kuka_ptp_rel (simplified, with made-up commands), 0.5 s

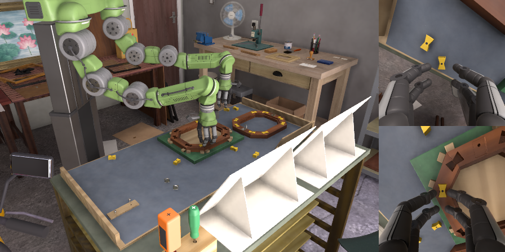R joints 0 21 38 47 130 135 11, 612 -194 950, 0 0 -100, -48 88 0, 19, tips 18 -17 146, 18 18 147, -18 13 145, -18 -13 145. L joints 7 34 41 18 143 113 -145, 651 269 933, 0 0 -100, -19 -98 0, 41, tips 18 29 147, 18 -29 146, -18 -29 147, -18 28 147. Torso joints 774. Base. Camera 759 -1353 1633, -17 87 -46, 98 18 -2

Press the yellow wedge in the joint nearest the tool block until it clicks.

R: PTP_REL {A1 0.55, A2 -3.96, A3 3.21, A4 1.96, A5 -1.55, A6 2.21, A7 -2.10}
R: GRIP(6.7)
R: SET_thumb({thumb_x 0.0, thumb_y 6.6, thumb_z -0.1})
R: SET_index({index_x 0.0, index_y -5.1, index_z -0.4})
R: SET_middle({middle_x 0.0, middle_y -6.7, middle_z 0.0})
R: SET_ring({ring_x 0.0, ring_y 5.3, ring_z 0.1})
L: PTP_REL {A1 0.01, A2 -0.11, A3 0.13, A4 0.03, A5 -0.02, A6 0.05, A7 -0.03}
L: GRIP(41.3)
